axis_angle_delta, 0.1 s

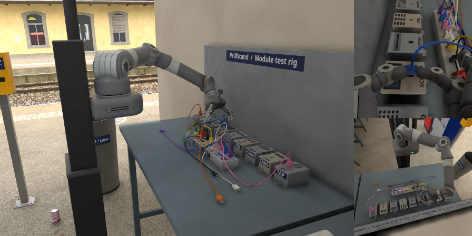R 632 79 99, -7 -78 -62, -100 7 2, 14, tips 0 -22 157, 30 94 176, 0 15 160, -30 94 176. Base. Camera -128 -1163 554, 36 89 -28, 93 -38 -3

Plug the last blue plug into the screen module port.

position: 0.0 0.0 -0.4; rotation: 0.70 -0.46 0.55 0.5; gripper: 0.0; thumb: 0.0 1.9 -1.1; index: 0.0 -0.2 0.2; middle: 0.0 -3.0 -2.1; ring: 0.0 -0.2 0.1
base: 0.0 0.0 0.0
